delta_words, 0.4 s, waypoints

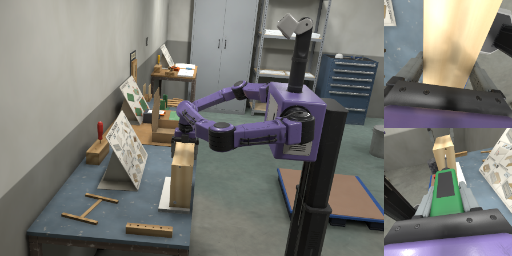R 20 673 1906, -4 23 -97, -100 0 5, 46. L 12 669 1528, 0 100 0, 100 0 -4, 90. Base. Camera 878, 2 33 94, 100 -7 0

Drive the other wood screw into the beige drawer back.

R left 1 up 1 near 15 tipaway 0 close 10 L right 1 up 1 tipaway 0 close 10 B500500500
